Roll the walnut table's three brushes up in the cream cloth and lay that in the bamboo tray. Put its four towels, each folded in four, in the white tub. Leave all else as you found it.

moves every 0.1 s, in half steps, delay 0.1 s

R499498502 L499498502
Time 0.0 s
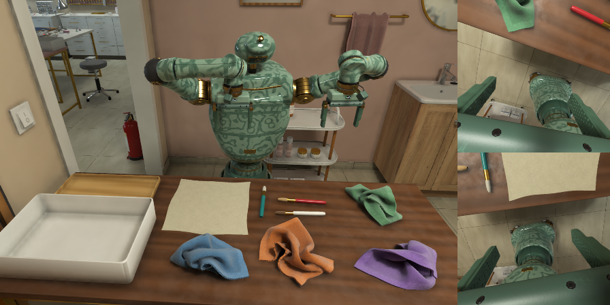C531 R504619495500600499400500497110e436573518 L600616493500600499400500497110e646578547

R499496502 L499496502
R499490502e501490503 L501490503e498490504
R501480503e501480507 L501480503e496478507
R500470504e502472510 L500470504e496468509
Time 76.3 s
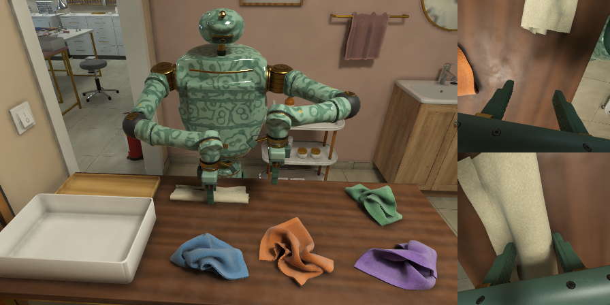C531 R485669457500600500493500400056e419612487 L538648458500600500507500600060e602596493

hold
R499500502500500500497
hold
hold
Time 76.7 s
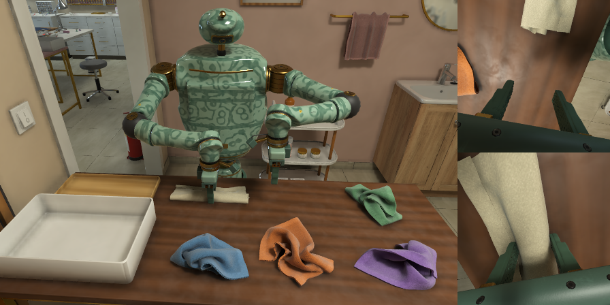C531 R485669457500600501493501400049e419612487 L538648458500600500507500600060e602596493

R500498500500500500496
hold
R500498500500500500497
hold
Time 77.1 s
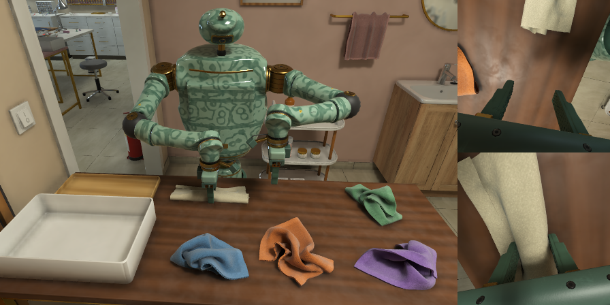C531 R485669457500600501493501400042e419612487 L538648458500600500507500600060e602596493

hold
hold
R501500503500500500496
hold
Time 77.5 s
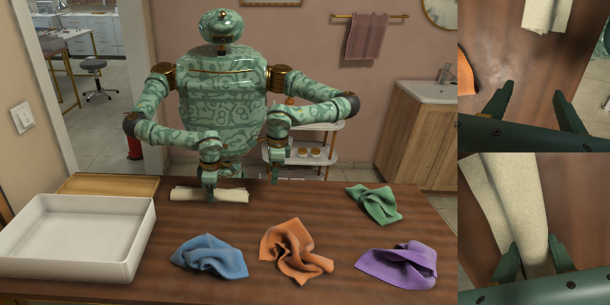C531 R485669457500600501493501400038e419612487 L538648458500600500507500600060e602596493

R499500502500500500497
hold
R500498500
hold
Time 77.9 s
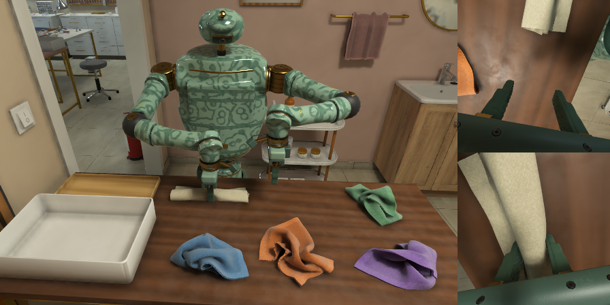C531 R485669457500600501493501400035e419612487 L538648458500600500507500600060e602596493

R500498500498500499496
hold
R499500502500500500497
hold
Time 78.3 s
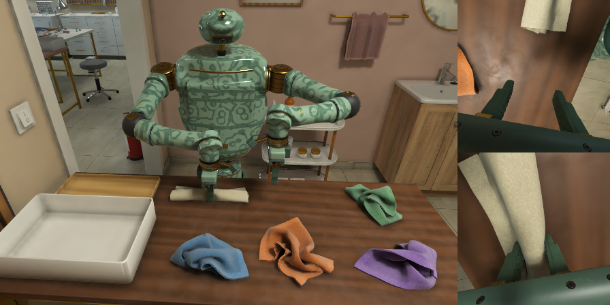C531 R485669457500600500493500400028e418612487 L538648458500600500507500600060e602596493

hold
hold
hold
hold
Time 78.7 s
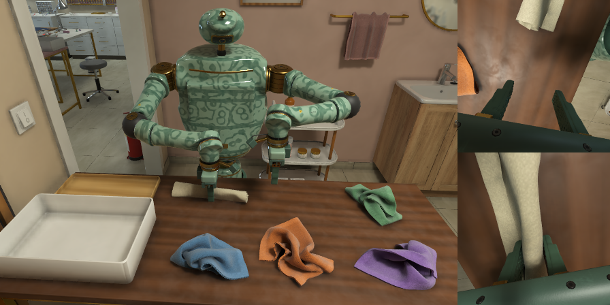C531 R485669457500600500493500400028e419612487 L538648458500600500507500600060e602596493

R502498501500500500503
hold
hold
hold
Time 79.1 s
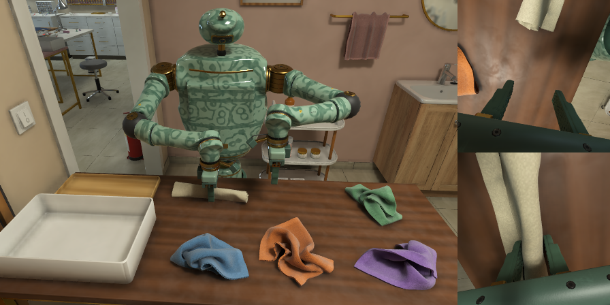C531 R485669457500600500493500400031e419612487 L538648458500600500507500600060e602596493

hold
R499500502500500500497
hold
R499500502500500500497
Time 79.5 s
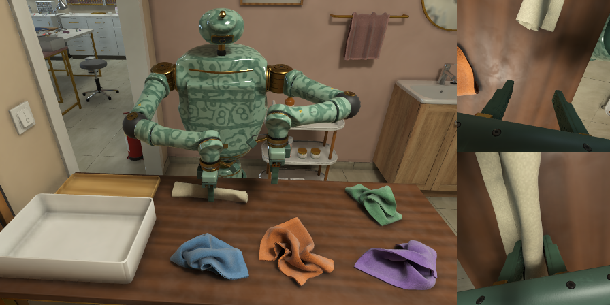C531 R485669457500600500493500400028e419612487 L538648458500600500507500600060e602596493

hold
R500498500500500500497
hold
R500498500500500500497
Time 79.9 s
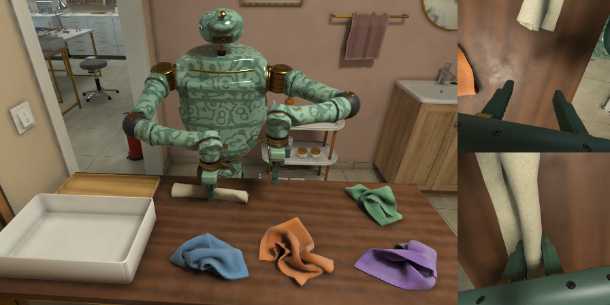C531 R485669457500600501493501400022e419612487 L538648458500600500507500600060e602596493

hold
R499500502499500502497
hold
R500498500500500500497
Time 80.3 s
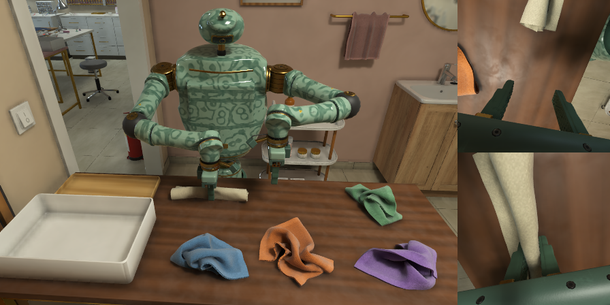C531 R485669457499600500493500400017e419612487 L538648458500600500507500600060e602596493

hold
R499500502
R499500502500500500496
R499500502500500500509
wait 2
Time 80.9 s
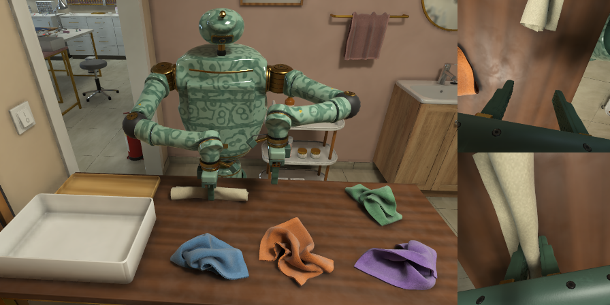C531 R485669457500600500493500400017e419612487 L538648458500600500507500600060e602596493

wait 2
R502490501
R500480500
R500472500
R499466502
R497462501
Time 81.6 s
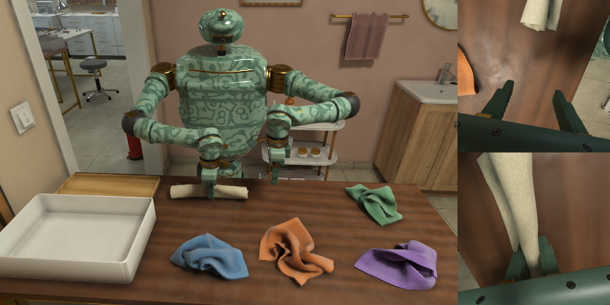C531 R485665457500600500493500400016e418609486 L538648458500600500507500600060e602596493

R497462501
R497464501
R497464501
R497464501
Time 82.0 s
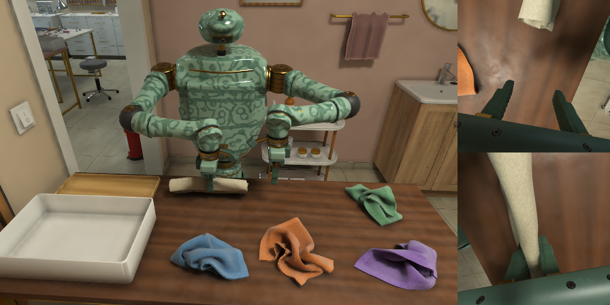C531 R484657457500600500493500400016e417603485 L538648458500600500507500600060e602596493

R497466501
R499480502
R499492502
hold
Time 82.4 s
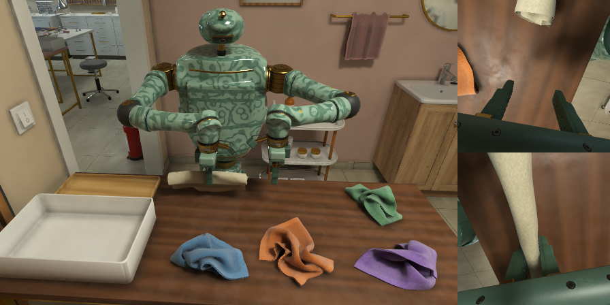C531 R484651457500600501493500400016e417600485 L538648458500600500507500600060e602596493

hold
hold
hold
hold
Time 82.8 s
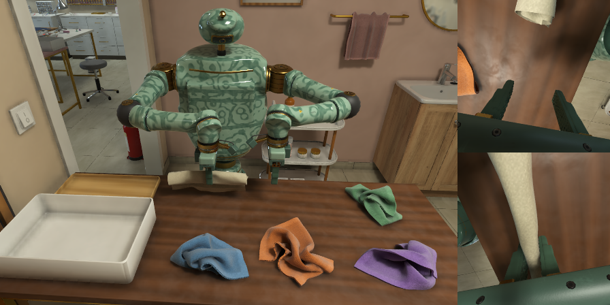C531 R484651457500600501493501400016e417600485 L538648458500600500507500600060e602596493

hold
hold
hold
hold
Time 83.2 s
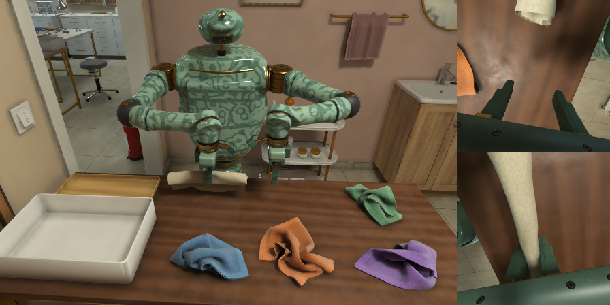C531 R484652457500600501493501400016e417600485 L538648458500600500507500600060e602596493

hold
hold
hold
hold
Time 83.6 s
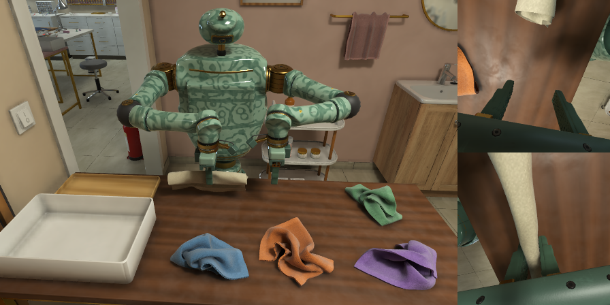C531 R484652457500600501493501400016e417600485 L538648458500600500507500600060e602596493

hold
R500498500500500500506
hold
R499498502
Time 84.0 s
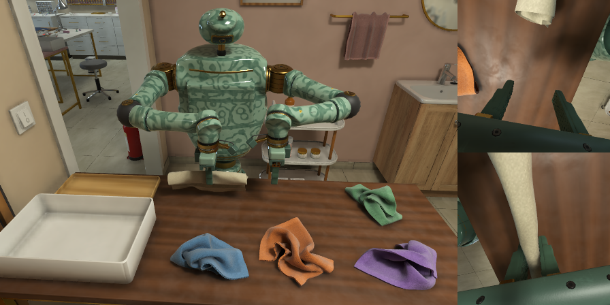C531 R484651457500600501493501400016e417600485 L538648458500600500507500600060e602596493

R488494501
R475488501
R467486499
R467486499
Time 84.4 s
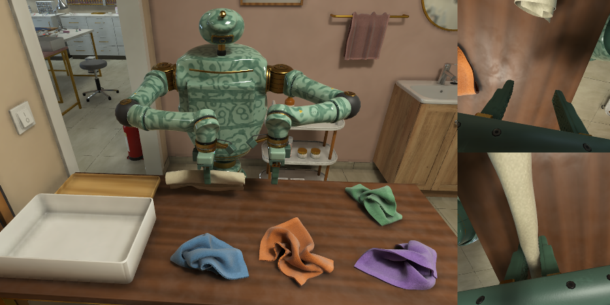C531 R480650457500600500493500400016e413599485 L538648458500600500507500600060e602596493

R467484499
R464484500e471500510
R450490502e459504515
R434496503
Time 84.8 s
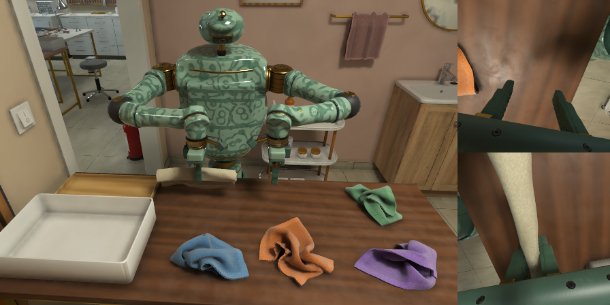C531 R473647457500600500493500400016e406599488 L538648458500600500507500600060e602596493

R424500505
R421500506
R421498506
R424498505
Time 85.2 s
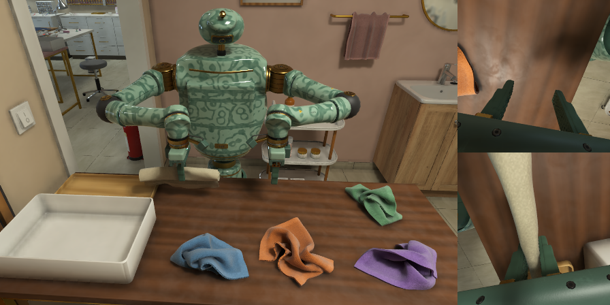C531 R456647457500600500493500400016e392599494 L538648458500600500507500600060e602596493

R424500505
R422500504
R422498504
R424498505
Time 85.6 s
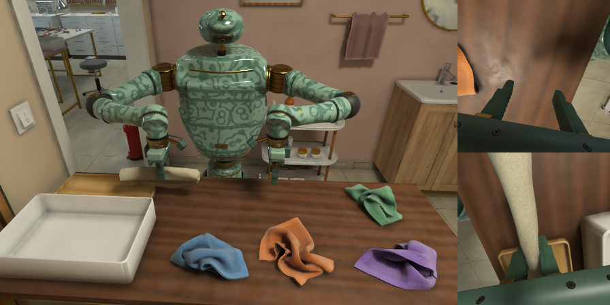C531 R440647457500600501493501400016e381599502 L538648458500600500507500600060e602596493

R424498505
R421498506
R421498506
R424498505
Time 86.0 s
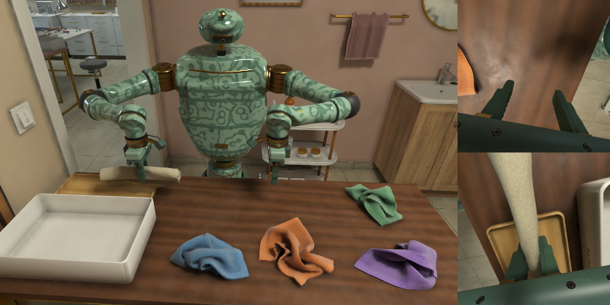C531 R423647458500600501493501400016e372599511 L538648458500600500507500600060e602596493

R424500505499500502500
R422500504
R422498504
R424498505
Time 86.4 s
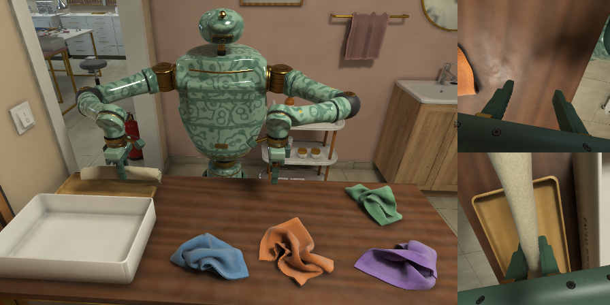C531 R407647459500600500493500400016e366599520 L538648458500600500507500600060e602596493

R437502505
R453506506
R461506503500498500500
R465506503
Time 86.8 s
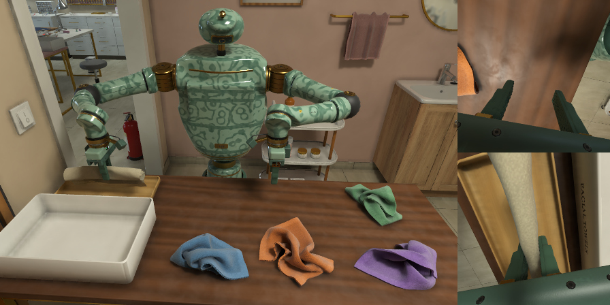C531 R394648459500600501493501400016e364599525 L538648458500600500507500600060e602596493

R476504504
R490500502
R500498500499500502500
R502498501
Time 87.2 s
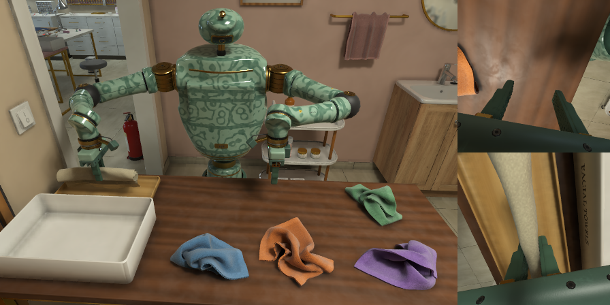C531 R390649459500600501494501400016e363599526 L538648458500600500507500600060e602596493

hold
hold
hold
hold
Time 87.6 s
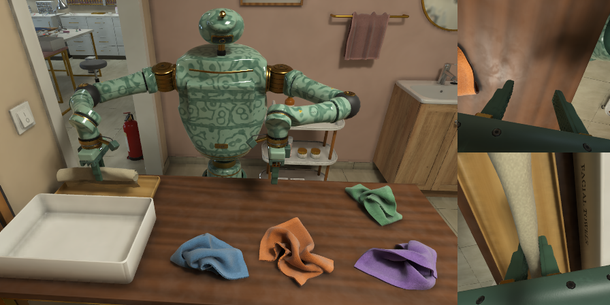C531 R390649459500600500494500400016e363599526 L538648458500600500507500600060e602596493

hold
hold
hold
hold
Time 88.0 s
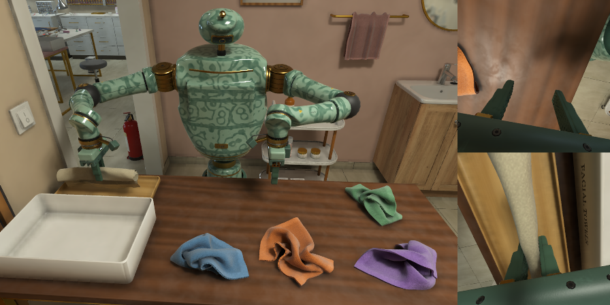C531 R390649459500600500494500400016e363599526 L538648458500600500507500600060e602596493

hold
hold
R497512496
R496524494
R498530499505500498500
